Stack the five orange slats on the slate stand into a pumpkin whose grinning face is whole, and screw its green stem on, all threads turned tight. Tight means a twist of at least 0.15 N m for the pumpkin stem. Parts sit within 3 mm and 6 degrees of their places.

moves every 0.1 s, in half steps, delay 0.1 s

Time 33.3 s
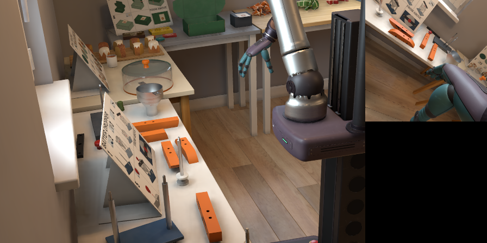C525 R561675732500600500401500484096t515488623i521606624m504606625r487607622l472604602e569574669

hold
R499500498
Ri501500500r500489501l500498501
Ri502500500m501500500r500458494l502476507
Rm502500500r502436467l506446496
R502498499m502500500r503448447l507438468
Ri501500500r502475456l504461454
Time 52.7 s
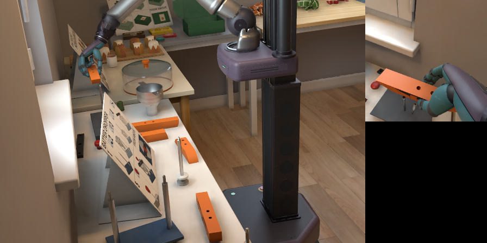C525 R393669747511591461403501476030t514524624i523568626m505569625r490543556l478542551e480571752

R497500493500502500500
hold
hold
R512500497
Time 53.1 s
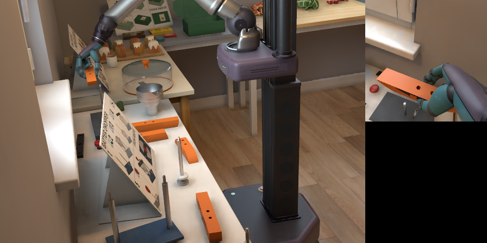C525 R392669745511591461403502477030t514524624i523568626m505569625r490543556l478542551e480571751

R523502493
R539504489499498503500
R547506487
R539508489
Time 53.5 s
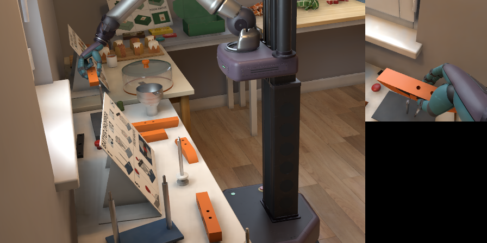C525 R395670744510591461403501477030t514524624i523568626m505569625r490543556l478542551e481569752

R525510493500498500500
R512512497
R506512499
R504510500
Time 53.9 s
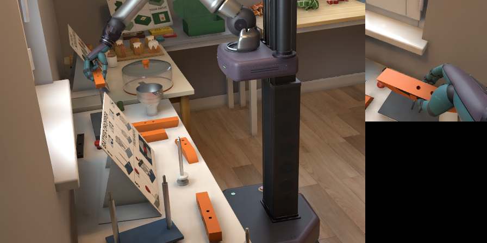C525 R400672743510591461403500476030t514524624i523568626m505569625r490543556l478542551e483567753

R503506501
hold
hold
hold
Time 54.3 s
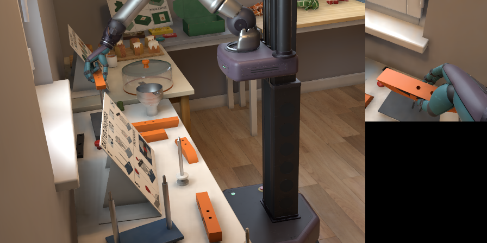C525 R400673743510591461403500475030t514524624i523568626m505569625r490543556l478542551e483568753

R503502501
R504506500498500501500
R504508500
R503508501
R500506500
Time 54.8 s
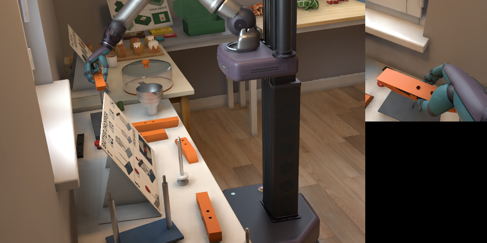C525 R400674742510591460403500475030t514524624i523568626m505569625r490543556l478542551e482568754

R500504500
R500502500
R500500500
R500502500
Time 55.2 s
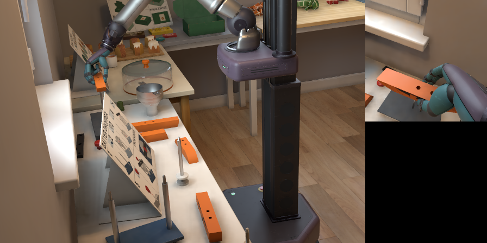C525 R400676742510591460403500475030t514524624i523568626m505569625r490543556l478542551e482569754

Rt503533488
hold
R502500499
hold
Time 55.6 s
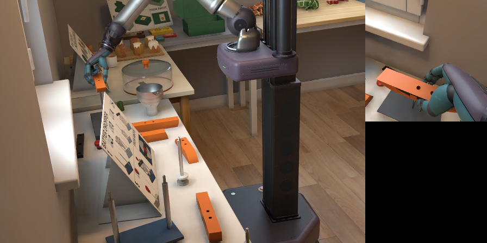C525 R400676742510591460403500475030t514524624i523568626m505569625r490543556l478542551e481569754

hold
hold
R502502499
R502506499
R502520499
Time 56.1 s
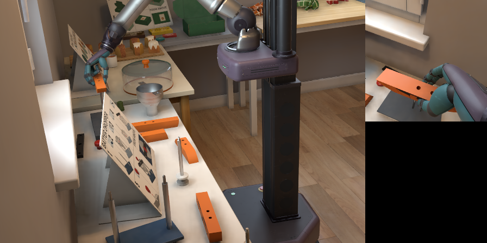C525 R400677742510591460403500475030t514524624i523568626m505569625r490543556l478542551e481570754

R504534500503502501500
R504552498
R504566498
R503576501e468550513
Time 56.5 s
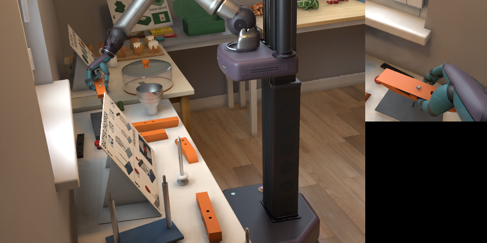C525 R400684742510592461403500476030t514524624i523568626m505569625r490543556l478542551e479572755

R501582502
R503584501
R503584501
R503582501
